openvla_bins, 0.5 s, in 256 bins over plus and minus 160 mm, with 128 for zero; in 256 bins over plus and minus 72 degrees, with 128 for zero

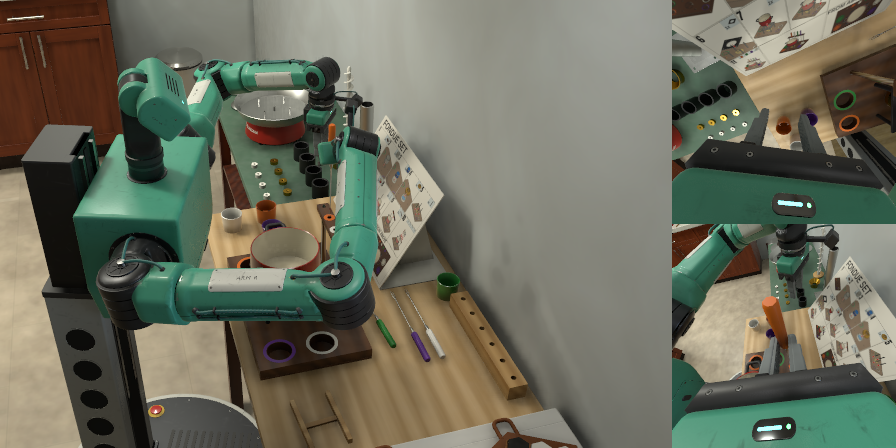R -8 -156 1801, -25 0 97, 96 -14 25, 13. L -39 -204 2098, -2 82 58, -29 55 -78, 44. Base. Camera 1309, 2 -81 -58

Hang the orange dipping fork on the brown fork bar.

128 132 131 128 128 128 0 128 128 128 128 128 128 102 128 128 128
